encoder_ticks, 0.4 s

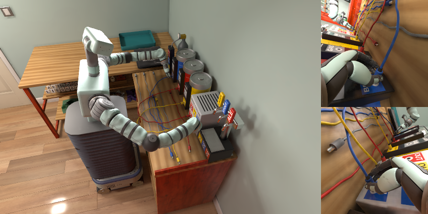R joints 60 57 -56 72 127 -64 -68, 590 -245 53, 30 0 -95, -1 100 0, 11, tips 13 27 105, 20 51 106, 6 50 105. L joints 46 53 -24 64 122 -85 -75, 588 340 55, 38 -2 -92, 5 100 0, 10, tips 13 -29 105, 20 -52 105, 5 -51 105. Torso joints 237. Base. Camera 212 -991 1114, 15 68 -72, 97 -22 -1
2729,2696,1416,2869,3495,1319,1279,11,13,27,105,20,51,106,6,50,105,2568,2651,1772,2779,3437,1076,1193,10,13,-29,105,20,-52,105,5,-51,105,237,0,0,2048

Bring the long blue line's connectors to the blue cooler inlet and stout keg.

2738,2679,1417,2836,3500,1308,1268,0,15,51,95,18,37,101,4,39,100,2586,2638,1768,2747,3435,1070,1181,0,14,-52,94,18,-39,101,4,-38,99,237,0,0,2048
